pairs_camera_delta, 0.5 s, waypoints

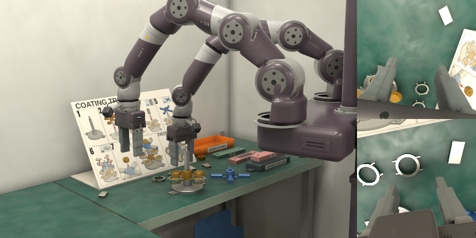R 11 138 1606, 0 97 23, 75 -16 65, 56. L -142 93 1436, 3 98 20, -65 -13 74, 56. Base. Camera 519, -3 -98 -20

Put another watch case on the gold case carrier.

R: position x=-24 y=+10 z=+5 rotation rx=+0.4 ry=-0.7 rz=+0.8 | L: position x=+0 y=+0 z=+0 rotation rx=-0.1 ry=+0.0 rz=+0.0 | base forward=+0 left=+0 turn_left=+0.0
